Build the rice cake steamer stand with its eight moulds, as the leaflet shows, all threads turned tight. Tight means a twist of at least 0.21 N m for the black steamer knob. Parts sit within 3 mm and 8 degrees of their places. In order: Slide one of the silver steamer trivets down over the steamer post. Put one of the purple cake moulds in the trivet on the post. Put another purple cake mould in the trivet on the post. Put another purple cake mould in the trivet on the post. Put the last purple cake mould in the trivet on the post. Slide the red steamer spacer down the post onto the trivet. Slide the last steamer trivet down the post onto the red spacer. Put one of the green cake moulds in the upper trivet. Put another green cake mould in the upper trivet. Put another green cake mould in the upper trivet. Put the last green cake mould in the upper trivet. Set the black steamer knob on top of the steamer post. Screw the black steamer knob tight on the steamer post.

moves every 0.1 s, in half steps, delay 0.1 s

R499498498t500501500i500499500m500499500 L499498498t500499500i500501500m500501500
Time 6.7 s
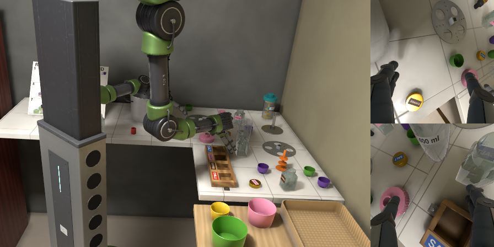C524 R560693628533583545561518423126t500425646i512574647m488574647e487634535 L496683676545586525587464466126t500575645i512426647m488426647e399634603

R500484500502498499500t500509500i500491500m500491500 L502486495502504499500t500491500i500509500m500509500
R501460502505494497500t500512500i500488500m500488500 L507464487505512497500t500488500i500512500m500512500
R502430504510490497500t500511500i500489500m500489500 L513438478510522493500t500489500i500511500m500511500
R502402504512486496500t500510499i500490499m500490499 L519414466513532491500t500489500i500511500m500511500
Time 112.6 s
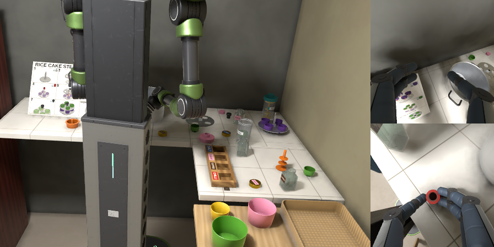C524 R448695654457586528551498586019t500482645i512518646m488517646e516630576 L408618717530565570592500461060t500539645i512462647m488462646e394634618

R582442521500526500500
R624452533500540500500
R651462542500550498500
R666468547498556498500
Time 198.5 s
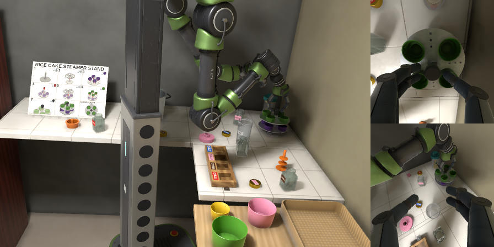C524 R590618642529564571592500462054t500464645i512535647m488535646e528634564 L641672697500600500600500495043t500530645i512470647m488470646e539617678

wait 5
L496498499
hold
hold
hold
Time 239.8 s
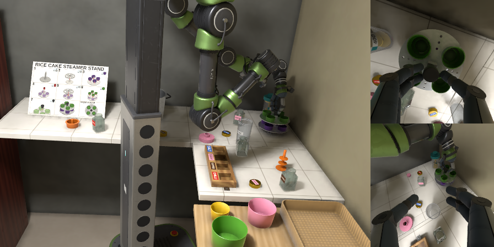C524 R590618642529564571592500462054t500464645i512535647m488535646e528634564 L641673697500600501540501408037t500527645i512473646m488473646e552603687

L497496498499370497500m500497500
L498498499499368497500t500502500
L500498500499368497500t500501501
L501498498499376497500
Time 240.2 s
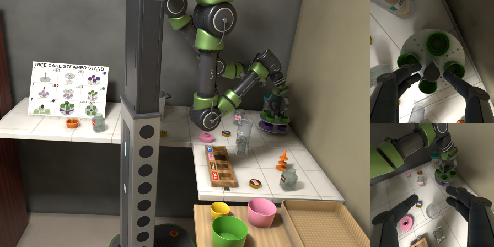C524 R590618642529564571592500462054t500464645i512535647m488535646e528634564 L641673698499600500590501457043t500530645i512471646m488470646e542614681

L501498498499408497500
hold
hold
hold
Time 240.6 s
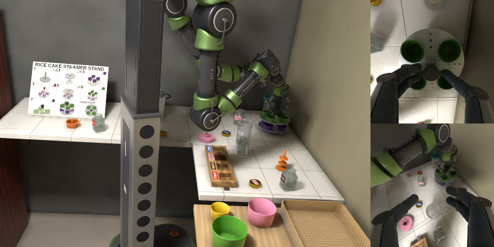C524 R590618642529564571592500462054t500464645i512535647m488535646e528634564 L641673697500600500600500495043t500531646i512471646m488470646e539617678

hold
hold
Lt500491500i500508500m500507501
L497496501t500488500i500511500m500511501
Lt500492500i500507500m500508500
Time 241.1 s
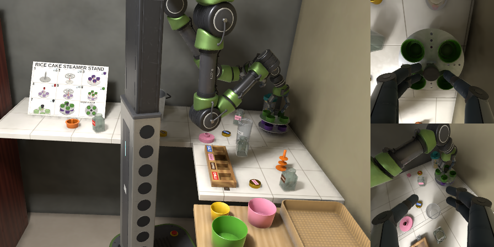C524 R590618642529564571592500462054t500464645i512535647m488535646e528634564 L641673697500600500600500496037t500527646i512474646m488473647e539617678

Lt500495499m500504499
Lt500493497i500506498m500505498
hold
L497496501500510500500t500494498
L497496501500526500500t500494498i500507498m500504499
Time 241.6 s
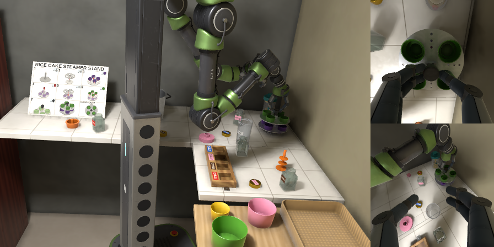C524 R590618642529564571592500461054t500464645i512535647m488535646e528634564 L641673698500600500600500495024t500520645i512479646m488480646e539617678

L496496499500558500500t500492498i500508498m500505499
L496496499500588500500t500491497m500506498
L497496498500608500500i500508498
L497496498498618499500t500489496i500509497m500506498
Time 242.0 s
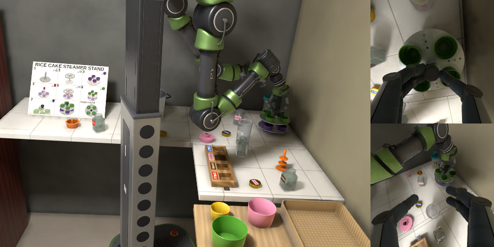C524 R590618642529564571592500461054t500464645i512535647m488535646e528634564 L641673698499600501591501458023t500520645i512480646m488481646e542614681

L497496498498622499500t500488496i500510497m500507498
L497496498498624499500t500487496m500508498
L497496498498624499500
L497496498498618499500
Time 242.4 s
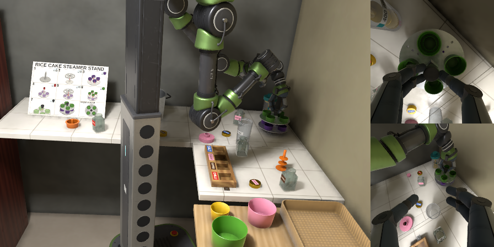C524 R590618642530564571592500461054t500464645i512535647m488535646e528634564 L641673697500600501545501411022t500520645i512480646m488481646e551605686

L496496499497586501500i500511497
L497496498497550501500
hold
hold
